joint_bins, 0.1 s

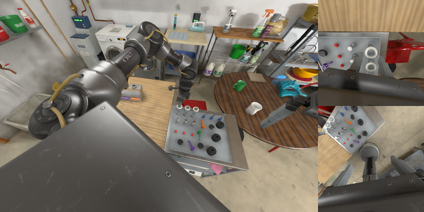R joints 158 15 -126 125 -40 46 -160, 367 -124 1359, 0 0 -100, 0 -100 0, 110. L joints 96 24 -127 87 -56 7 80, 563 249 990, 0 0 -100, 96 29 0, 44. Torso joints 899. Base. Head 42 53. Camera 105 49 1586, 45 40 -80, 66 -75 0

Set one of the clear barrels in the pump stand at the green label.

128 128 128 128 128 128 128 255 125 127 128 126 129 127 127 102 128 128 128 128 128 128
